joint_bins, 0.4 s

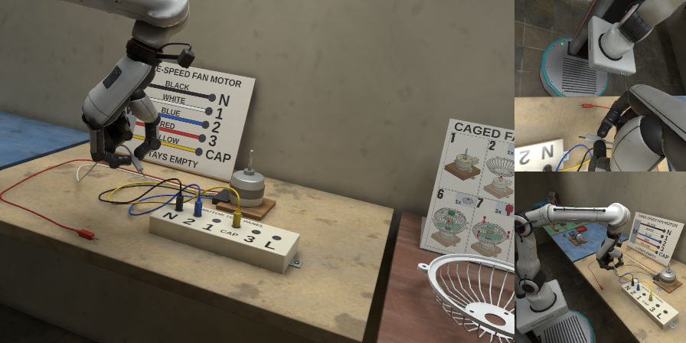R joints 32 9 87 -32 122 140, 481 -232 141, 39 -9 -92, -72 59 -36, 0, tips 24 53 154, 26 80 157, 9 64 89, -14 61 80, -31 59 72. Torso joints 309. Base. Camera -211 -757 444, 88 35 -33, 40 -91 13

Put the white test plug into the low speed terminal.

164 147 107 171 133 118 0 128 128 128 128 128 128 128 128 128 128 128 128 128 128 128 128 128 128 128
